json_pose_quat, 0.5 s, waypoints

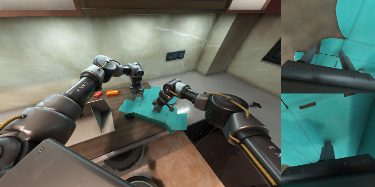R 587 104 29, 6 32 -95, -100 0 -6, 0. L 662 272 39, 1 -6 -100, 1 -100 6, 70. Base. Head 22 42. Camera 123 28 616, 69 28 -67, 37 -93 0
{"right": {"position": [0.587, 0.104, 0.029], "rotation": [0.134, -0.701, 0.694, 0.091], "gripper": 0.000}, "left": {"position": [0.662, 0.272, 0.039], "rotation": [0.029, 1.000, 0.006, 0.004], "gripper": 0.070}, "base": [0.000, 0.000, 0.000], "head": [0.384, 0.732]}

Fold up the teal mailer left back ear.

{"right": {"position": [0.585, 0.112, 0.014], "rotation": [0.151, -0.704, 0.690, 0.079]}, "left": {"position": [0.669, 0.272, 0.021], "rotation": [0.029, 1.000, 0.008, 0.003]}}
